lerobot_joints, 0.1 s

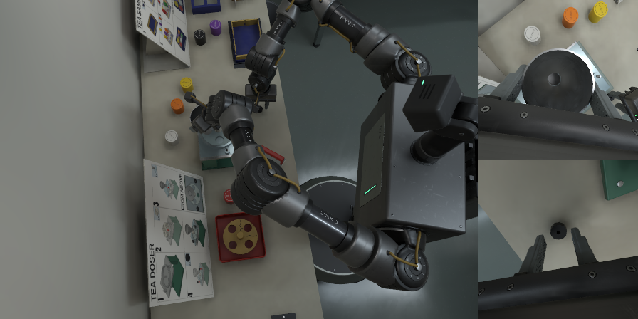R joints 98 38 -124 111 -61 -4 -119, 469 -289 845, 0 0 -100, 99 16 0, 40. L joints 110 -11 -115 69 -52 9 -37, 631 -117 1027, 37 -25 -90, -56 -83 0, 89. Torso joints 734. Camera 410 365 2114, 7 -32 -95, -98 -18 -2
{"right_j1.pos": 98.2, "right_j2.pos": 38.1, "right_j3.pos": -124.1, "right_j4.pos": 111.2, "right_j5.pos": -60.5, "right_j6.pos": -3.9, "right_j7.pos": -119.2, "right_grip.pos": 37, "left_j1.pos": 110.5, "left_j2.pos": -11.5, "left_j3.pos": -115.2, "left_j4.pos": 69.0, "left_j5.pos": -51.6, "left_j6.pos": 8.7, "left_j7.pos": -36.8, "left_grip.pos": 81, "t1.pos": 733.9}

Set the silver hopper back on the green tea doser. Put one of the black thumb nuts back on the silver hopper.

{"right_j1.pos": 98.2, "right_j2.pos": 38.1, "right_j3.pos": -124.1, "right_j4.pos": 111.1, "right_j5.pos": -60.5, "right_j6.pos": -3.9, "right_j7.pos": -119.2, "right_grip.pos": 37, "left_j1.pos": 110.4, "left_j2.pos": -11.6, "left_j3.pos": -115.3, "left_j4.pos": 68.9, "left_j5.pos": -51.6, "left_j6.pos": 8.7, "left_j7.pos": -36.8, "left_grip.pos": 100, "t1.pos": 733.8}
